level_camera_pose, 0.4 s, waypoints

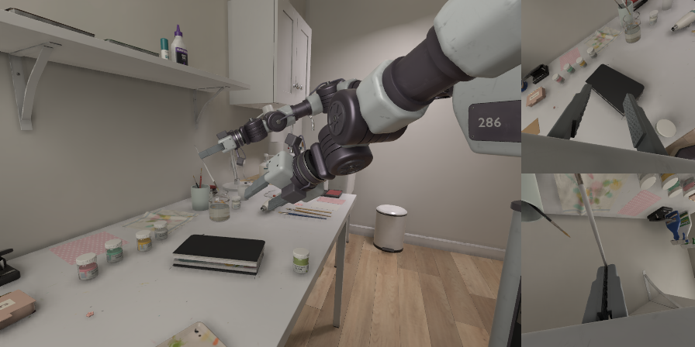R -221 104 892, -90 42 -13, 14 0 -99, 3. L -3 157 536, -61 55 57, 79 51 34, 54. Camera 339, 0 18 98, 100 0 0
R445526473410542487514500401003 L499539384439555557579551534054

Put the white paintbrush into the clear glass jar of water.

R449541474410541487514500401000
